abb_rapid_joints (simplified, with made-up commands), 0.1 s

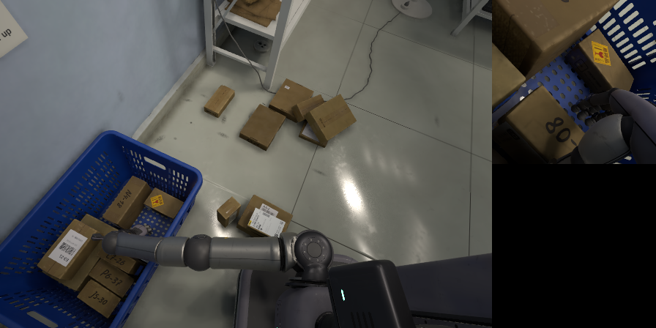R joints 86 -7 -27 27 10 -68 114, 616 -194 82, 12 28 -95, -34 -89 -30, 74, tips 13 -5 105, 17 82 106, 3 81 106, -11 81 103. Torso joints 70. Base. Camera 288 -52 1104, -5 -45 -89, -99 -9 10
MoveAbsJ [85.7,-7.0,-27.1,27.0,9.9,-67.6,113.5], v10, fine, tool0;
g_MoveTo 73.5;
Set_thumb [12.7,-4.7,104.8];
Set_index [17.5,81.8,105.6];
Set_middle [3.1,81.1,105.6];
Set_ring [-10.8,81.5,102.5];
Set_torso [69.9];
Set_base [0.0,0.0,0.0];

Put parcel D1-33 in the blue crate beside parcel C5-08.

MoveAbsJ [87.7,-7.6,-26.9,30.4,10.0,-66.3,112.9], v150, fine, tool0;
g_MoveTo 73.0;
Set_thumb [12.7,-4.4,104.9];
Set_index [17.4,81.9,105.6];
Set_middle [3.2,81.5,105.6];
Set_ring [-10.7,81.8,102.5];
Set_base [-0.1,0.1,0.0];
